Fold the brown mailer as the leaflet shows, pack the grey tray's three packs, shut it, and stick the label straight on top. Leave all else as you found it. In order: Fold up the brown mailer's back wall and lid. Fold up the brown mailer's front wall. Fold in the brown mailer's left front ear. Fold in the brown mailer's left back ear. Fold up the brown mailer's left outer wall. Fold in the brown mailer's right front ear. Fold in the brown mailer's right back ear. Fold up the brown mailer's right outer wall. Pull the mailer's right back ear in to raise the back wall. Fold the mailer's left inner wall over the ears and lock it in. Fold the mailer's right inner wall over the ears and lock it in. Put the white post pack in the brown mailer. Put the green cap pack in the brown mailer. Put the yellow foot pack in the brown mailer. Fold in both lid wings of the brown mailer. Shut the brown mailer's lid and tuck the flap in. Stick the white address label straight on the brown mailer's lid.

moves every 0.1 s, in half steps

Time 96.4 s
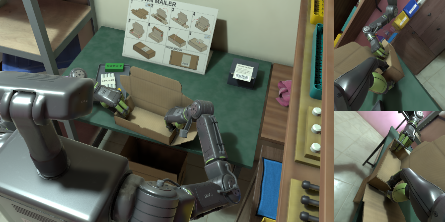C548 R512760457505599515414497550000t515539624i523550624m507553625r490542559l479540555e543724367 L455758475541591502417536542017t516464623i524432625m506432625r490459561l478460555e373722429

L508504494512494528500t501488496i499508498m500507497
L510512494516492538500t501487496m500508498r499500499l500500499
L508518496514494534500t501484495i499509498m500508498
L504518498508496520500t502483494r500499499
Lt502481493i499509498r500499499
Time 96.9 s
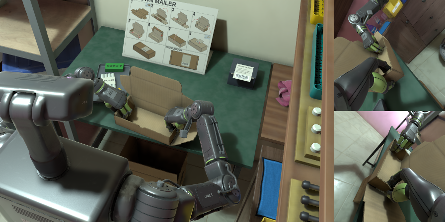C548 R512761456505599515414497550000t515539624i523550624m507553625r490542560l479540555e543724367 L456758474518597513409511540017t515465623i524433625m507433624r490459559l478460554e373718431

Lt502480492i499510498m499508498r500499499l500499499
Lt502479491r500500499
R504522496 L500516498498502502500t503478490i499511497m499509497r500500499
L498512500494504490500t503477490r500500499
L496506500488504478500
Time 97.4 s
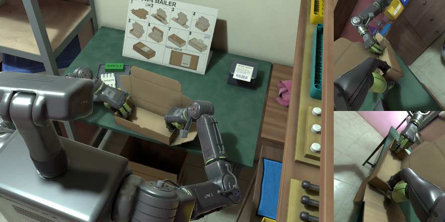C548 R512761457505599515414497550000t515539624i523550624m507553625r490542560l479540555e543724367 L456758474525596510411519542016t515464623i524433625m506433624r490458558l478459553e372719431

L496504500486506472500t503476490i498512497m500510497r500499499l500500499
L500504500488506472500t503476489i498513496m500511496r500499498
L502502500488506470500
L504502498490504480500
L508500496502500508500e496490506
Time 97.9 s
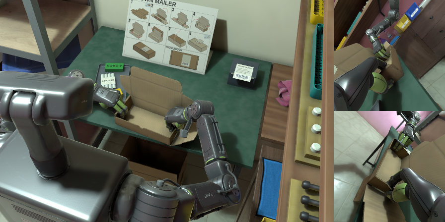C548 R512761457506599515414497550000t515539624i523550624m507553625r490541560l479540555e543724367 L455758475545589500419541542008t516460621i523437624m506437623r490457557l478459552e373723428

L512500494514494534500t503478491i499509497m500509497l501499499
L514508492518492546500
L512516490516492544500t502479491i499511497m499511496
L508520492508496528500
Lt502476489i499511497
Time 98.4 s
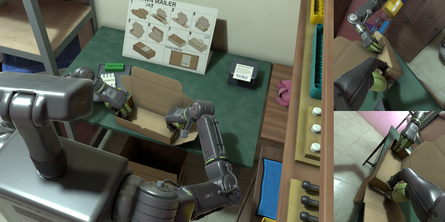C548 R513761456506599515414497551000t514538624i523549624m507553625r490541560l479540555e543724367 L456758475518597514409511540006t515460622i523439624m506438623r490457555l478458551e372717432

hold
hold
L500514496492502492500
L498508498488506478500
L498506500486506472500t504476488m500508497
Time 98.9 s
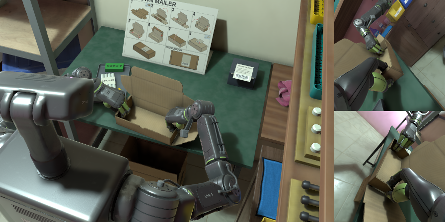C548 R512761456506599514414498550000t514538624i523549624m507553625r490541560l479540555e543724367 L456758475529595509412523542004t515459622i523440624m506439623r490456557l478458551e372718431

L498504498486506472500
L500504498486506472500
L502504498486506470500t504478490i498511496m500511495
L502502498486508470500
L504502498488506474500
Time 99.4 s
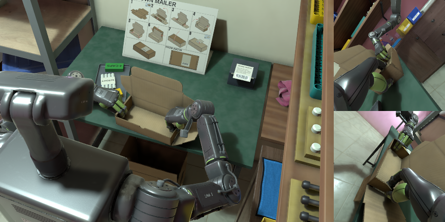C548 R512761456506599514414498550000t514538624i523549624m507553625r490541560l479540555e544724367 L455758475553585496424550542006t515458622i523437625m506438624r490457556l478458551e374723428

L506500496498502498500
L508498494508498524500
L510498492514494536500
L510500492516492538500e482474516
L512508492516492538500
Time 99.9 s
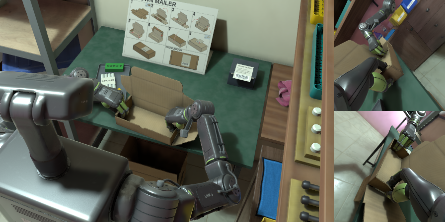C548 R512761456506599514414498551000t514538624i523549624m507553625r490541560l479540555e543724367 L455758475530595508412524542004t515458622i522439624m507438624r490457556l478458551e371720430

L510516494514494536500
L508518494508496524500
L504518496502498512500
hold
hold
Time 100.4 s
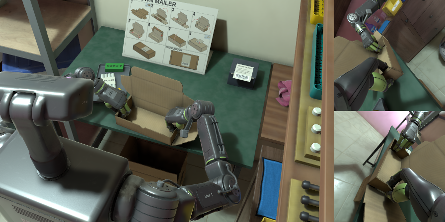C548 R512761456506599515414498551000t513538624i523549624m507553625r490541560l479540555e543724367 L456758475518597514409511540004t515459622i522440624m507439623r490457555l478458551e371716432

L502524498500500506500t502488496i500505499m499505498
L502532496500500508500t500499500i500501500m500501500
L502538496t500501500i500499500m500499500
L502542496498500508500
L498540498i500499500m500499500
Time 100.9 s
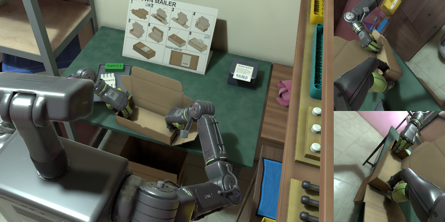C548 R512761456505599515414497551000t513538624i523550624m507553625r490541560l479540555e543724367 L457759474516597517409508541013t514466624i522439624m506439623r490456555l478458550e372717432

L492538498496498508500i500503500m500502500
Lt501492498i500503500
Lt502490497r500501501
Lt502489497
Lt502488496
Lt502486496
Lt502485495
Lt503484495r500501502
Lt503483494
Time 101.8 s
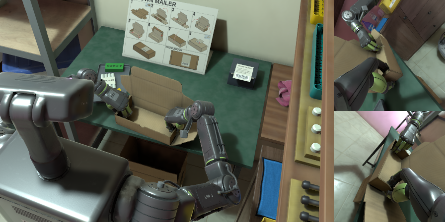C548 R512761456505599515414497550000t513539624i523550624m507553625r490541560l479540555e543724367 L457760474515597518409506541010t514466624i522442624m506441623r490457555l478458550e372717432

Lt503482494
Lt502481493r500502502
Lt502480493
Lt502479492
hold
Lt502478491
Lt501477491
Lt501476490
Rt501502500m500499500 L494536498t500494499i501501501m500501502r500504511l501503509
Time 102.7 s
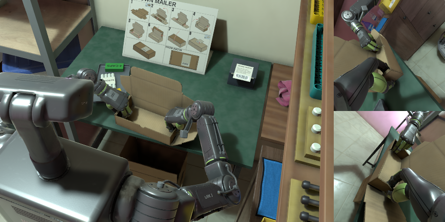C548 R512761456505599515414497550000t513539624i523550624m507553625r490541560l479540555e543724367 L457759474514597518409506541008t516465624i522442624m506441623r490457555l478458551e372716432

R500520500t500501500m500499500 L494532498t499500500r500503511
R500518500t500498500i500502500m500502500 L494528498t499501500i501502501m500502501
R498516502t500496500i500504500m500504500 L496528498i500504500m500505500
R498514502t501491500i502511501m500509500r500500501l500500501 L498524498t500501500i500499500m500505500
R498510502t502476500i501523501m500517500r500500502l500500502 L498522498t500495499i500502499m500502499r500500505
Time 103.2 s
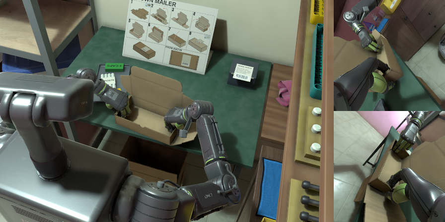C548 R512761456505599514414497550003t513537623i523552623m507558625r490541560l479540555e543724367 L457759474515597517409507540008t515467624i524444625m507444626r490460561l479461560e372717432

R500500502502500498500t503472500i500529501m500517500r500499505l500499503 L496518498t501486496i499505498m499503497r500500502l500500498
R508480504508498494500t503471500i500528500m500513500r500499506 Lt502479493i498509497m499506496r500499499
R516460504512496490500t503473500i499516499r500499503l500499502 Lm499507496r500499498l501500497
R518446506516494490500t502480499i500501500 Lt503480493r500499498
R514444506516492490500t501491499i500495501l500500501 Li499507497r500499498l501499498
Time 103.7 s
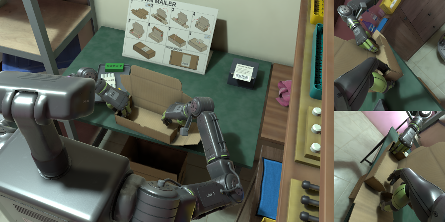C548 R514753458511597523412498548061t517504623i523583624m507576625r490540566l478539559e546722367 L457759475514598516409506540005t514465624i523446625m506445624r490457559l479461557e372716433

R512444508516492490500t499508501i500494501 Lr500499498l500500498
R516446496510498494500t498515502i500496501 L494516496l500500498
R526450462498512504500t498514502 Lr500501498l500500498
R535454436490522514500t499508501
R549468432490522518500 Lm500506498l500499498
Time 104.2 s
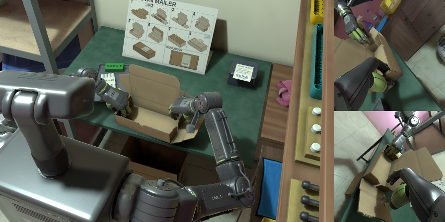C548 R520739452512596526415496552045t515516624i523576625m507576625r490540566l478539559e553718361 L457759475514598515409507540004t514465624i523446624m506445624r490456557l479460554e372716433

R564482439494520522500
R576494447498520524500
R582504453500518526500 Lt503481493l500499498
R580514457504516528500
R566528463510516532500
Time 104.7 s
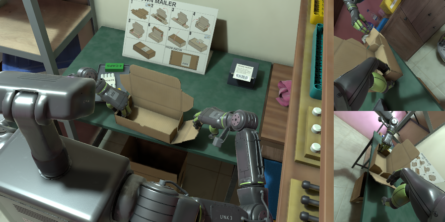C548 R541738437493597525429478566044t515517625i523576625m507576625r490540566l478539559e560717340 L457759475514598516409506540004t514465624i523446624m506445624r490457556l478459551e372716432

R532554478522512538500
R498560496526510536500
R464526514518506522500
R444486526510500508500
R440466528504496500500
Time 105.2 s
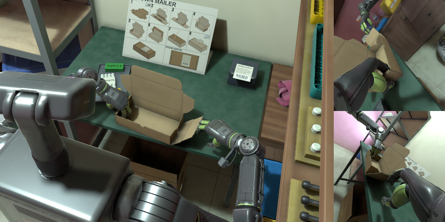C548 R539746438472587542442450565044t515517625i523576625m507576625r490540566l478539559e552727332 L457759475514598516409506540004t514465624i523446624m506445624r490457556l478458551e372716433

R442462528500494498500
R442466530498490496500
R438474533498488494500
R438484533496486490500
R438498533494482484500
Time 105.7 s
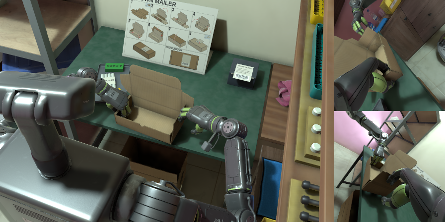C548 R522739446473589537434455560044t515517625i523576625m507576625r490540566l478539559e552727344 L457759475514598516409506540004t514464624i523446624m506445624r490457556l478458551e372716433

R440510534490480476500m499501500
R448522530486480468500
R460536524482480460500i501504501
R476544516480484454500i501506501
R494546506480492450500i501506501
